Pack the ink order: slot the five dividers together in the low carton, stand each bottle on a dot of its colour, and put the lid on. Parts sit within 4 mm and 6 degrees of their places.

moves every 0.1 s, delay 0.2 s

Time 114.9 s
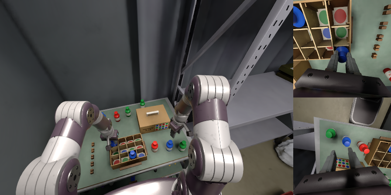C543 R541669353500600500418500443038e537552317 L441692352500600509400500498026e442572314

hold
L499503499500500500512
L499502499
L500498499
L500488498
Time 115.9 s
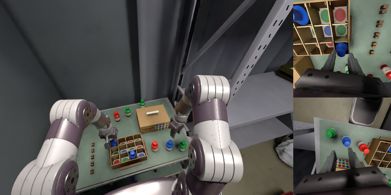C543 R541669353500600500418500443038e537552317 L440685354500599511400500498038e441569312

L476495547502495500500
L475498548503495500500
L475499546504495501500
L477498543504496501500
L483498532
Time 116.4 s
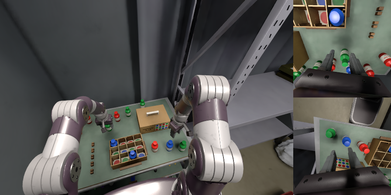C543 R541669353500600500418500443038e537552317 L429682377499599514401500489048e436575318

L489499521502498500500
L495500509
hold
L500499499
hold
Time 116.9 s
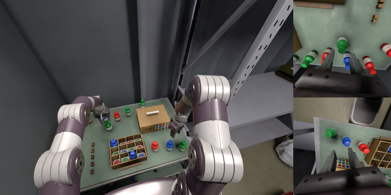C543 R541669353500600500418500443038e537552317 L422682390498599517401500485048e432585323

L500500499
L500506499
L500512499
L501516499
L501517499
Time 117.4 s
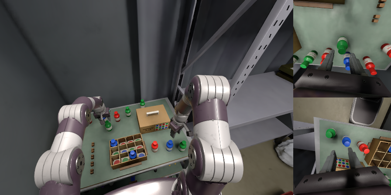C543 R541669353500600500418500443038e537552317 L422684390498599517401500485048e432586324

L500515499
L499512499
L500506499
hold
L500499499
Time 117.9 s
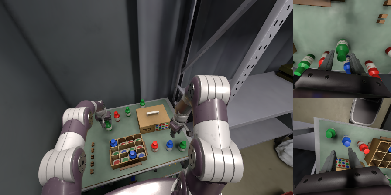C543 R541669353500600500418500443038e537552317 L422692390498599517401500485048e432592325

L500499499500501500475
hold
L499499499
L499500499500500500495
hold
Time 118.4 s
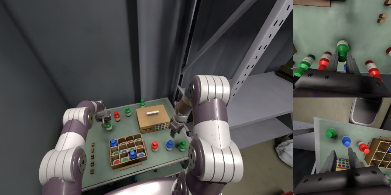C543 R541669353500600500418500443038e537552317 L423692390498599517401500486026e432593325

hold
L500490498
L500479497
L502464495
L504454490
L508450481500501500500
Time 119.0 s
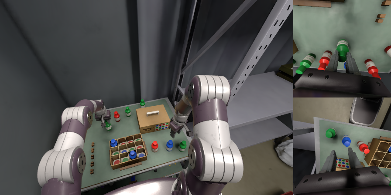C543 R541669353500600500418500443038e537552317 L423688390498599517401500486025e432590324

L512455471500502500500
L517464462500502500500
L520475456499503500500
L521486452499504500500
L522493449499504500500
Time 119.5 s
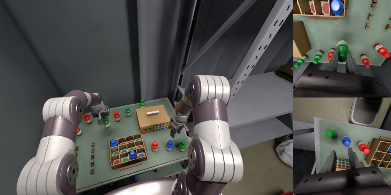C543 R541669353500600500418500443038e537552317 L428666378498598518401500488025e435566313

L522498448499505500500
L522500449499506500500
L521503451499506499500
L519506457499505499500
L513512470499504500500
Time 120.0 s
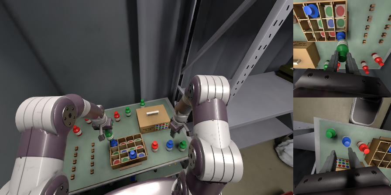C543 R541669353500600500418500443038e537552317 L439662352499598518400499497025e441552297

L507516484
L502518493
L500516497
L500509499
hold
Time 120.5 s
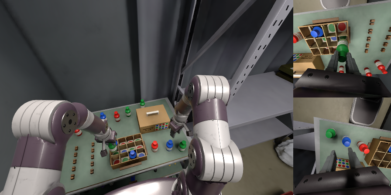C543 R541669353500600500418500443038e537552318 L445669339500598517400500502025e444552294

L500499498
L500499498
hold
hold
L500502499
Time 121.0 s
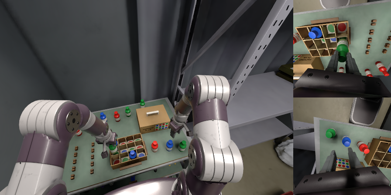C543 R541669353500600500418500443038e537552317 L445672339500598518400500502025e444554296

L500505498
L500511498
L500516499
L500523500
L500529500
